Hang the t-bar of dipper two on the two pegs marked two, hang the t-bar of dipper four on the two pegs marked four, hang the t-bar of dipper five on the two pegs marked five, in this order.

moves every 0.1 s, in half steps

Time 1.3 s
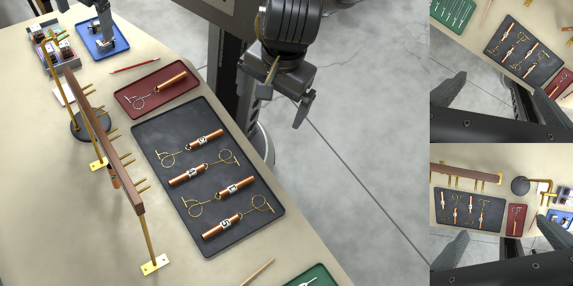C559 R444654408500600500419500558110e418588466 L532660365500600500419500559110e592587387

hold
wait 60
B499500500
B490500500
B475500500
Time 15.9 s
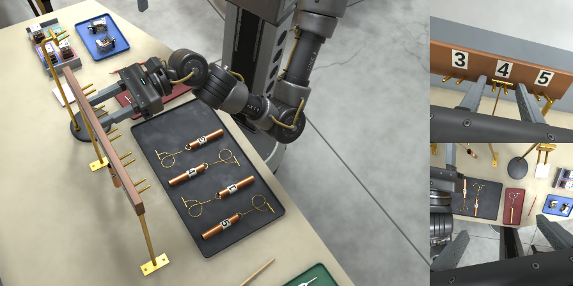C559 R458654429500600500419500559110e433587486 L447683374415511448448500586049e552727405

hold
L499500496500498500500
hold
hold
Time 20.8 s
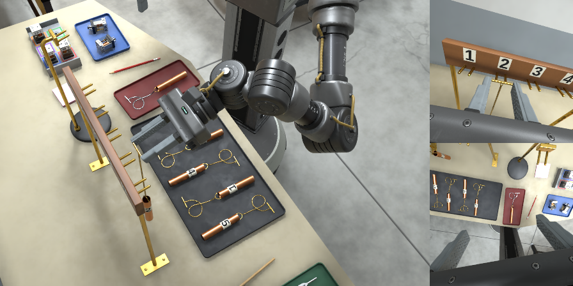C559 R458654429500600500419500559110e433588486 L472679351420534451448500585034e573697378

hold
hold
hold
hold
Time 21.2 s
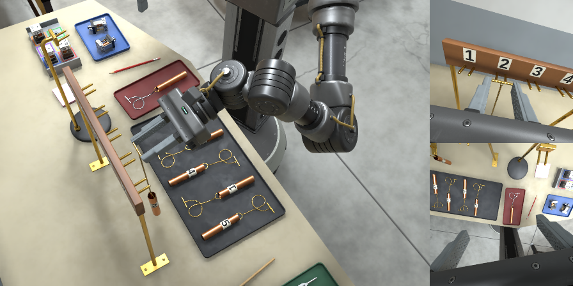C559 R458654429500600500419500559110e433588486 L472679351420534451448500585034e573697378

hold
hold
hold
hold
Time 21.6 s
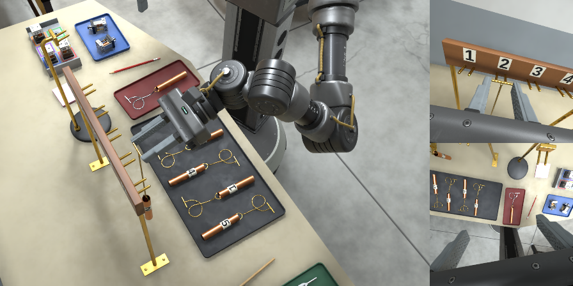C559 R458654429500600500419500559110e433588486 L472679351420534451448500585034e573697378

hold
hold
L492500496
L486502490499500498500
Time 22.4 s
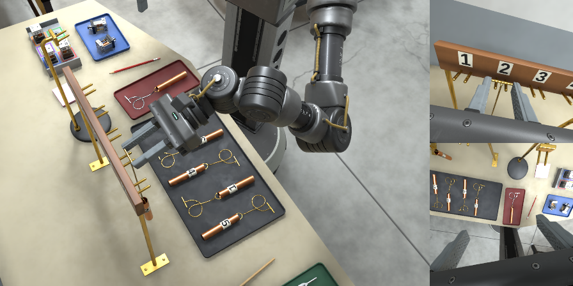C559 R458654429500600500419500559110e433588486 L467681348420535451448500585034e570698379

L486510492
L489506493
hold
L498502501
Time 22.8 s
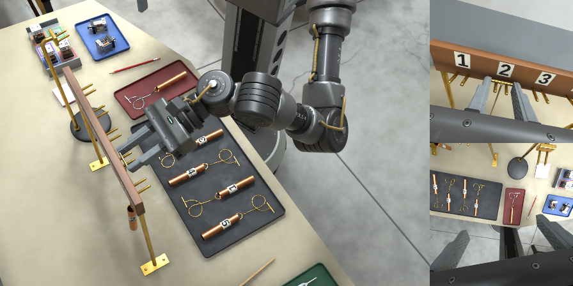C559 R458654429500600500419500559110e433588486 L465682347420535451448500585034e568700379

hold
hold
L500498500
hold
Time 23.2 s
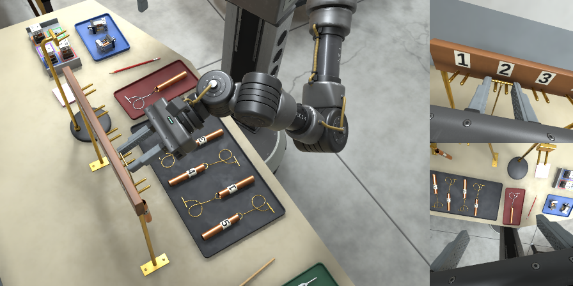C559 R458654429500600500419500559110e433588486 L466682347420535451448500585034e568700379

hold
hold
hold
hold
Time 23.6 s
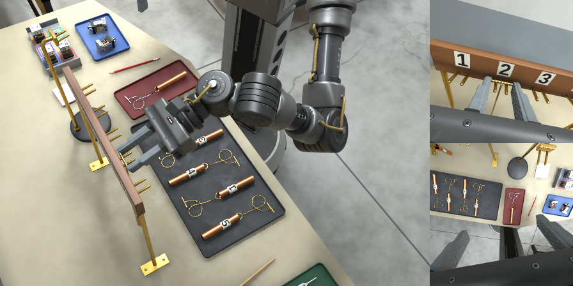C559 R458654429500600500419500559110e433588486 L465682347420535451448500585034e568700379

L501500502500500500510
hold
hold
hold
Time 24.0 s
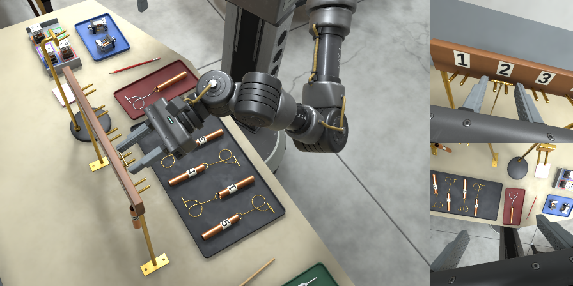C559 R458654429500600500419500559110e433588486 L465682347420535451448500585044e568700379

hold
hold
hold
hold
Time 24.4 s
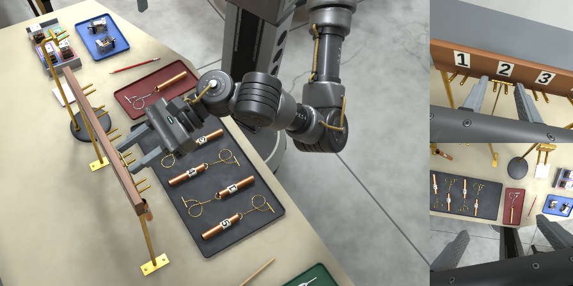C559 R458654429500600500419500559110e433588486 L466682347420535451448500585044e568700379

hold
hold
hold
hold
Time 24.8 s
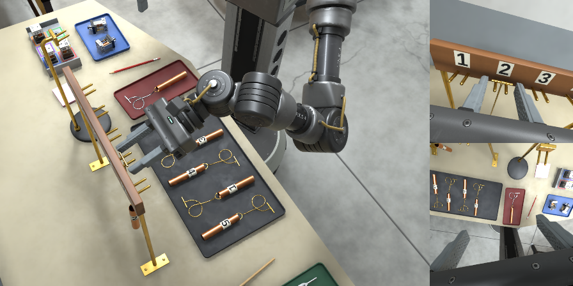C559 R458654429500600500419500559110e433588486 L466682347420535451448500585044e568700379

hold
hold
hold
hold
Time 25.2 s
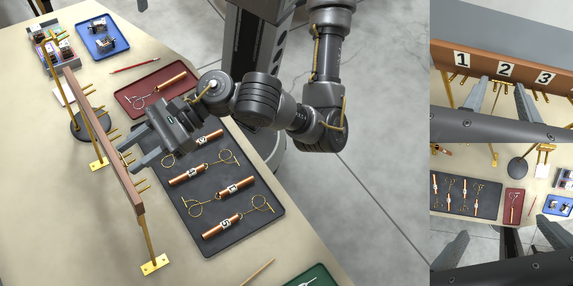C559 R458654429500600500419500559110e433588486 L466682347420535451448500585044e568700379

hold
hold
hold
hold
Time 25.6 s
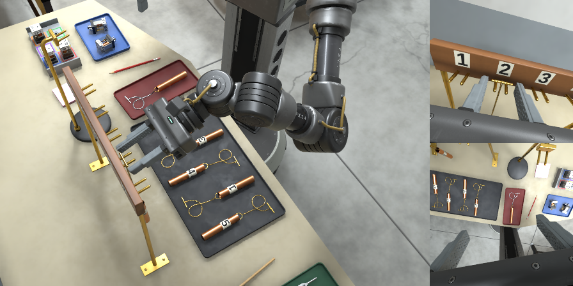C559 R458654429500600500419500559110e433588486 L466682347420535451448500585044e568700379

hold
hold
L503498501
L514494510
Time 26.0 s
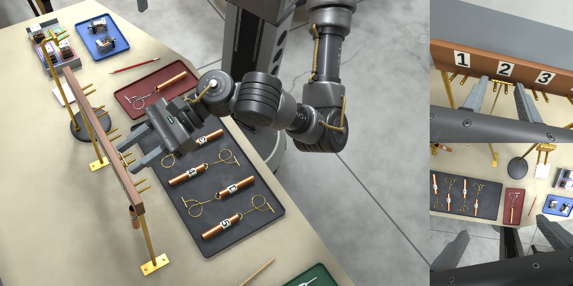C559 R458654429500600500419500559110e433588486 L466682347420535451448500585044e568700379

L530488519500502500500
L552492530497510493500e548470486
L565500537494520483500e579444477
L576510542493526475500e597426474
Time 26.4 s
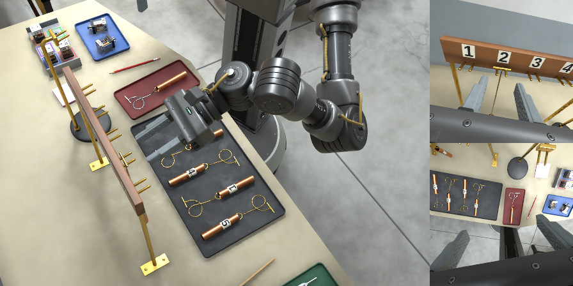C559 R458654429500600500419500559110e433587486 L476681353419539456455506589044e577695377

L576520542494530472500e602422481
L570532544494530472500e597428491
L561540543494530472500e585438498
L554548546493530471500e563458502
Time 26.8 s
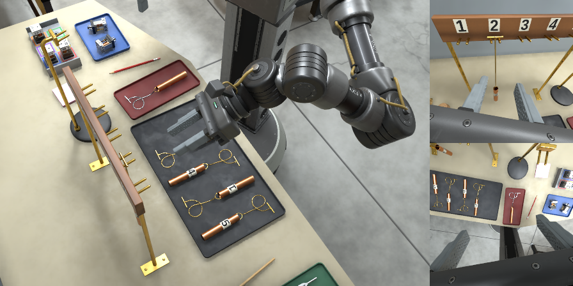C559 R458654429500600500419500559110e433588486 L489687361420552469474517595044e595681375

L551554545493532471500e547474506
L547558544494532472500e541476508
L546560543494530472500e539478507
L547560544494530472500e530480506
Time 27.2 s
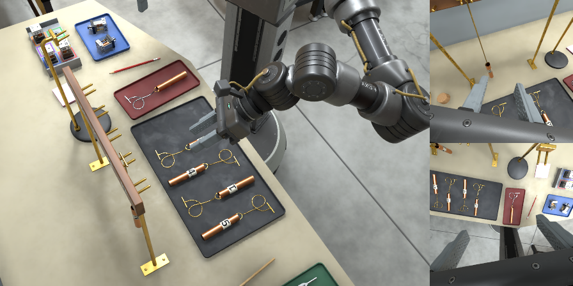C559 R458654429500600500419500559110e433587486 L498699370426565482498524597044e604676376

L545560545494530472500e523486504
L544558543494530472500e516480503
L544558543491530471500e513476500
L544558543492530473500e508470499
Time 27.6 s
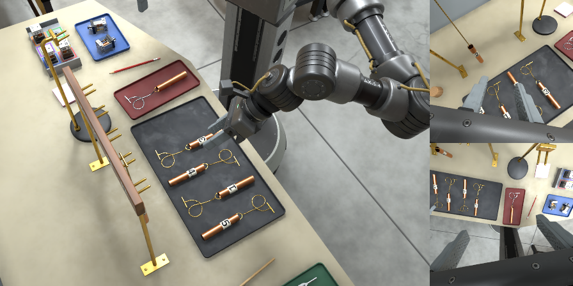C559 R458654429500600500419500559110e433587486 L507710379437577492522528593044e608673377

L544558543494530472500e503472497
L544558543494530472500e496474495
L542558544494528472500e491478493
L542558544492528473500e482480492
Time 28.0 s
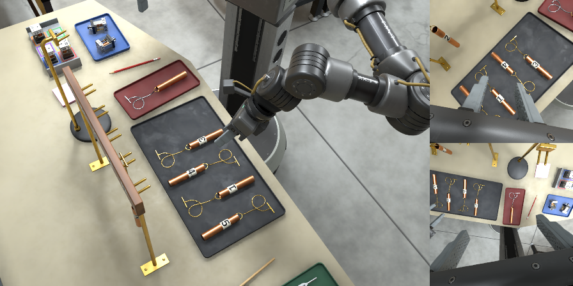C559 R458654429500600500419500559110e433588486 L515722387451587500545525586044e608668376

L542558544492530473500e475478490
L541560542493530471500e469476486
L539560541494530472500e458478486
L532562535494530472500e447482484
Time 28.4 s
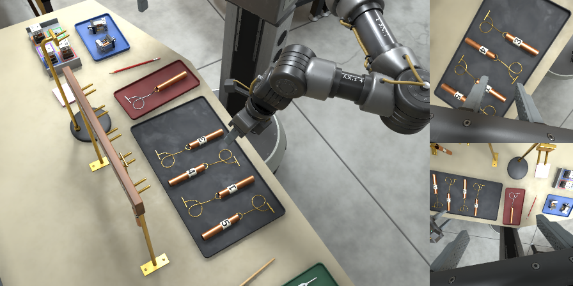C559 R458654429500600500419500559110e433587486 L523733395468595503565519573044e603664373

L528564530492530473500e438484483
L522570524491528471500e420486481
L515572518492528473500e415490483
L508576510492528473500e408506488
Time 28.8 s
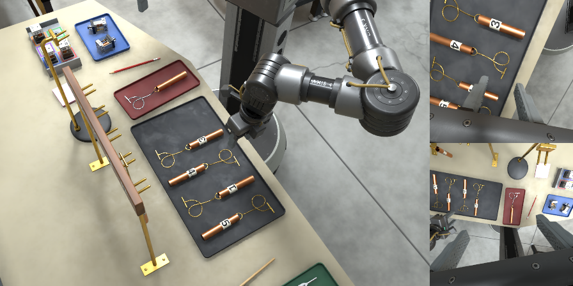C559 R458654429500600500419500559110e433588486 L527747399487599503581509558044e589661370

L504574505493528475500e411510491
L501560502494522479500e421510495
L500544500496514484500
L499522498497508493500
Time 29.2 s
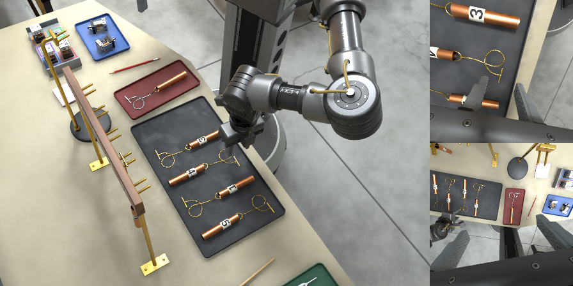C559 R458654429500600500419500559110e433587486 L527758399500600500589500546044e574664369

hold
hold
hold
hold
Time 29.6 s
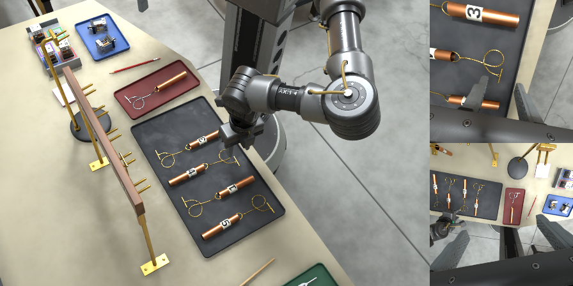C559 R458654429500600500419500559110e433587486 L527759399500600500589500546044e573664369

hold
hold
hold
L505510492500500500469
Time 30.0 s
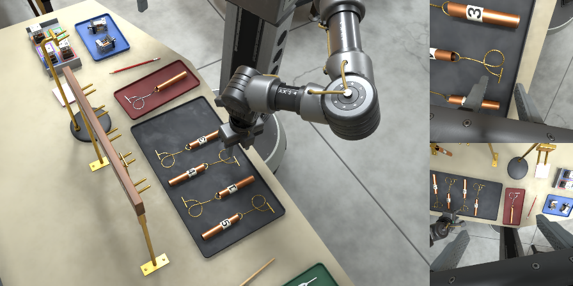C559 R458654429500600500419500559110e433587486 L527759399500600500589500546044e573664369

L510520481
L512532476
L511536477500502500500
L508540482
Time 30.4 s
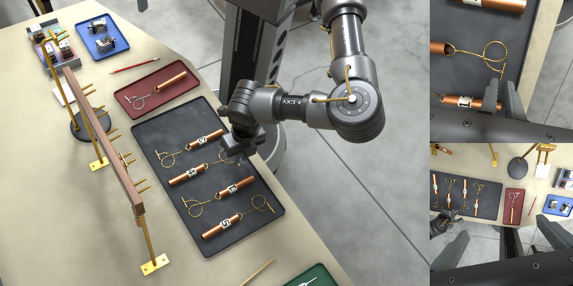C559 R458654429500600500419500559110e433587486 L530765395500600500589500545013e577668370

L506536487
L502532495
L501526497500502500500
L501518502
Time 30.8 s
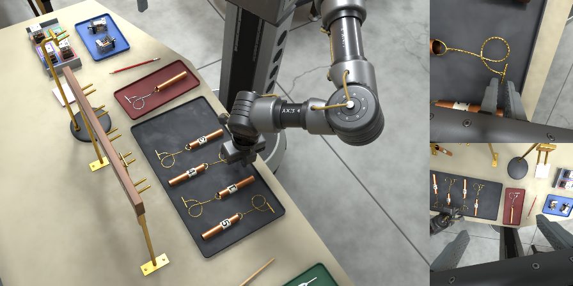C559 R458654429500600500419500559110e433587486 L530771394500600500590500544013e578672370

L500510500
hold
hold
hold
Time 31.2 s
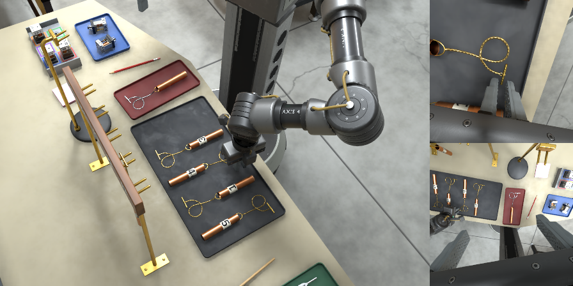C559 R458654429500600500419500559110e433587486 L530771394500600500590500544013e578673370

hold
hold
L500502500500500500487
hold
hold
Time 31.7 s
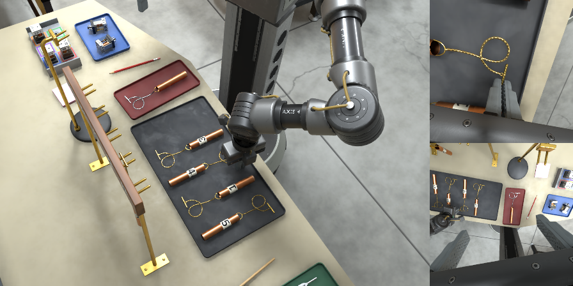C559 R458654429500600500419500559110e433587486 L530771394500600500590500544004e578673370

hold
hold
hold
L501494502
L498482501
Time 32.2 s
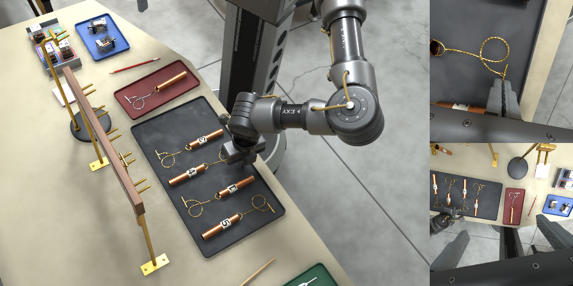C559 R458654429500600500419500559110e433587486 L530771394500600500590500544003e578673370

L493464498
L489452498
L484444497499500503500
L479438495e492454495
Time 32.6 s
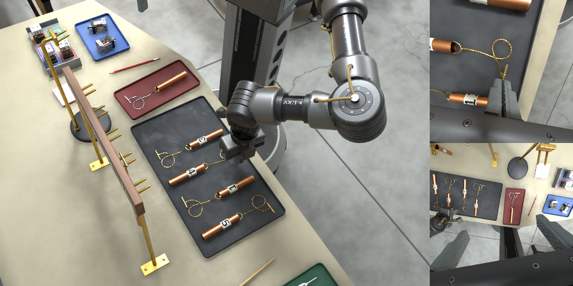C559 R458654429500600500419500559110e433587486 L528763393499600500590501544003e577667370

L476428492496498506500e494448496
L471418492495498510500e501442497
L464404490492496514500e504424499
L459394488493496515500e495406504
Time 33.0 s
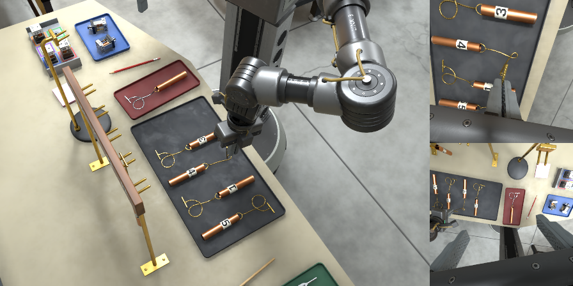C559 R458654429500600500419500559110e433588486 L522745391492600495588509546003e577656369

L451390484492498514500
L446392482493498515500
L444396481491498516500
L442396477491496516500
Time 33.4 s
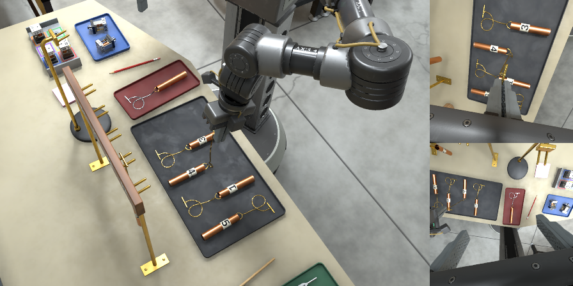C559 R458654429500600500419500559110e433587486 L513726388483598490586520546003e577640370

L441398475490496514500e490434514
L441398473491496516500e492436518
L439398474491498516500e493430522
L437398474491498516500e492426524
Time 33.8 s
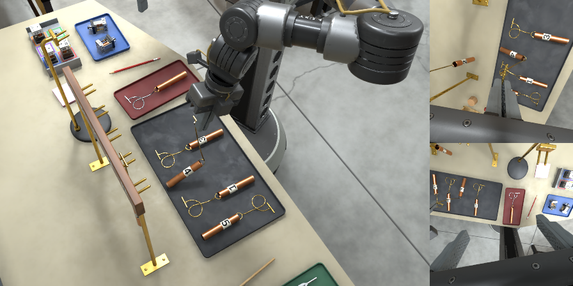C559 R458654429500600500419500559110e433588486 L500704383472595483582532547003e575627374

L433404474491496516500e483436523
L426410474491496516500e475452520
L419428477491496516500e463470516
L411440480491498516500e454478513
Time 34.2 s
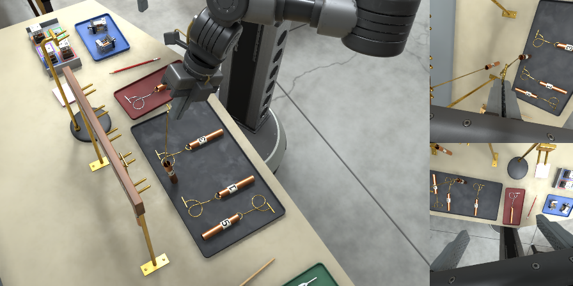C559 R458654429500600500419500559110e433588486 L487689378464591478578542547003e570617378

L417448484491498516500e454482513
L424450486490500514500
L434460489492500512500
L438474493493500511500
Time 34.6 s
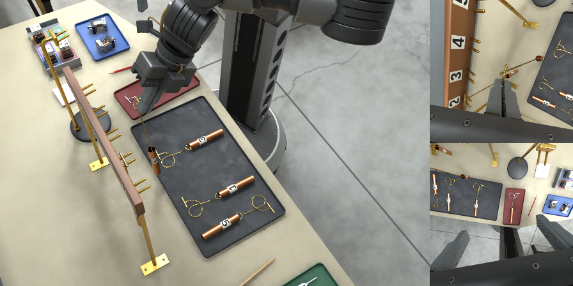C559 R458654429500600500419500559110e433588486 L471679375456585473573552544003e561614380

L441488496495500510500
L444498498495500508500
L454500498
L468500499497500503500
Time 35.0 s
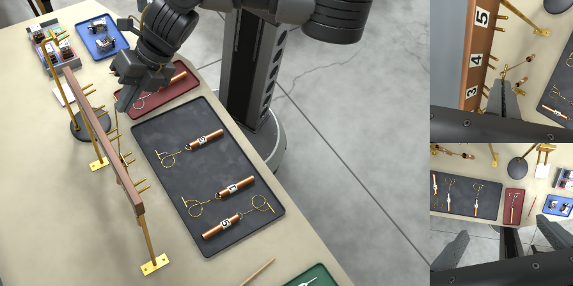C559 R458654429500600500419500559110e433588486 L460679375452583470571556543003e553614382

hold
L496500501
L501500502501500502500
L500500500
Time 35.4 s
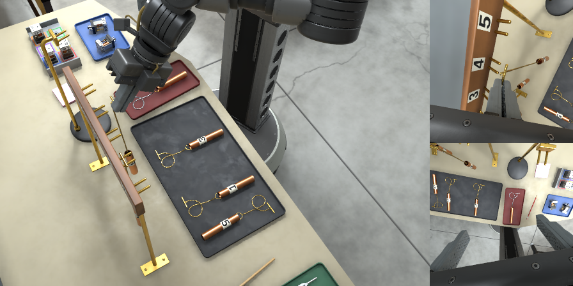C559 R458654429500600500419500559110e433588486 L459679375451582470570557542003e552615382

hold
hold
hold
hold
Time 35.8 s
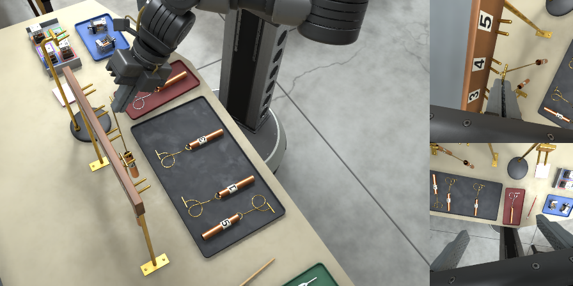C559 R458654429500600500419500559110e433588486 L459679375451582470570557542003e552615382

hold
hold
hold
hold
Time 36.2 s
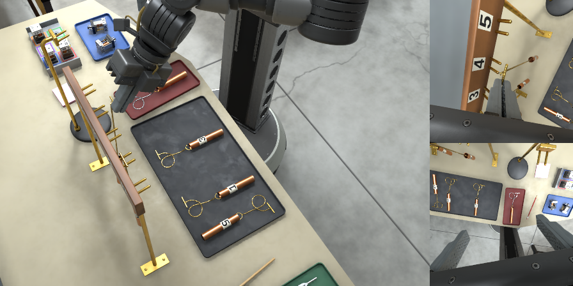C559 R458654429500600500419500559110e433588486 L459679375451582470570557542003e552615382

hold
hold
hold
hold
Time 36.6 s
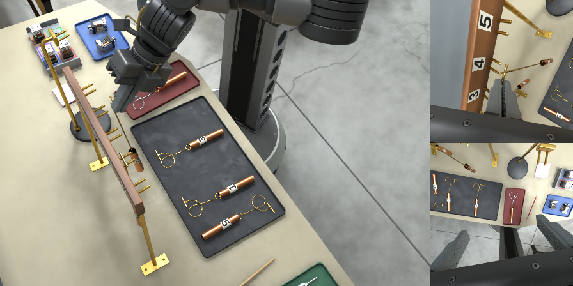C559 R458654429500600500419500559110e433588486 L459679375451582470570557542003e552615382

hold
hold
hold
hold
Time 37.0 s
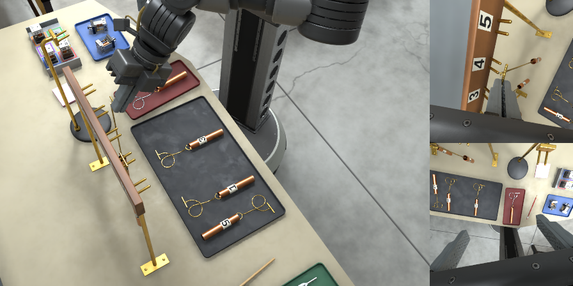C559 R458654429500600500419500559110e433588486 L459679375451582470570557542003e552615382

hold
hold
hold
hold
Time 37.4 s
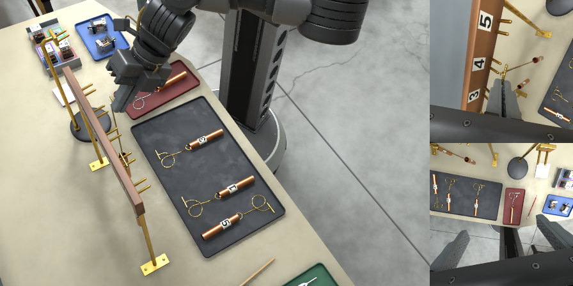C559 R458654429500600500419500559110e433588486 L459679375451582470570557542003e552615382

hold
hold
hold
hold
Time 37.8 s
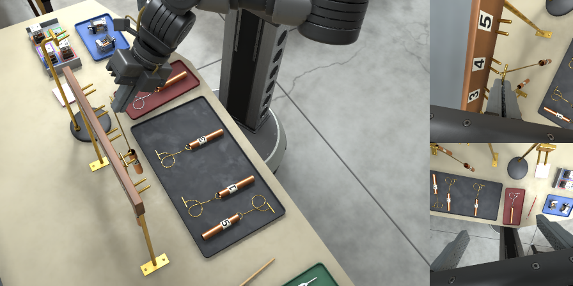C559 R458654429500600500419500559110e433588486 L459679375451582470570557542003e552615382

hold
hold
hold
L494500496
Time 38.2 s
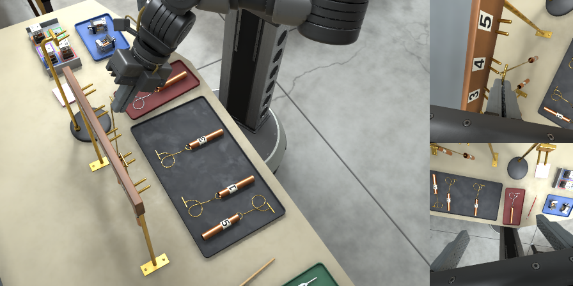C559 R458654429500600500419500559110e433588486 L459679375451582470570557542003e552615382

L488500490
L482504487
L482504487
L483508489
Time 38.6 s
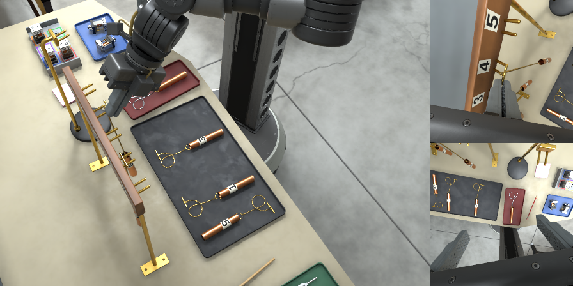C559 R458654429500600500419500559110e433588486 L456679373451582470570557543003e550616382

L484508491
L487508494
L492504495
L495502498
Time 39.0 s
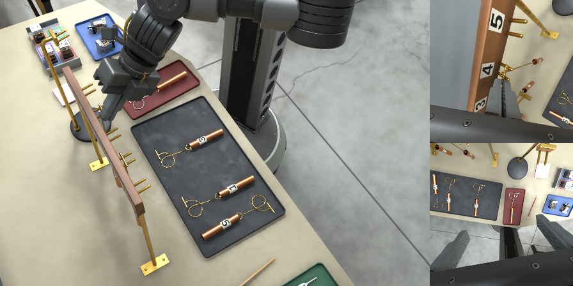C559 R458654429500600500419500559110e433588486 L454681371451582470570557543003e548617382

L497500499
L500500500
hold
hold
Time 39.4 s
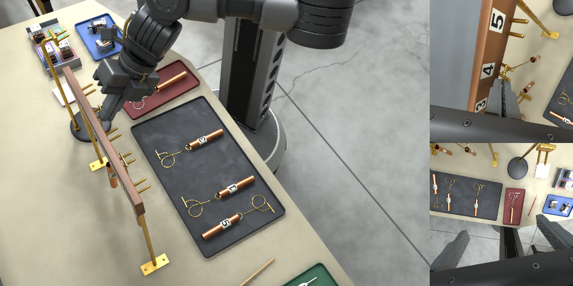C559 R458654429500600500419500559110e433588486 L453681371451582470570558542003e547618382

hold
hold
hold
hold
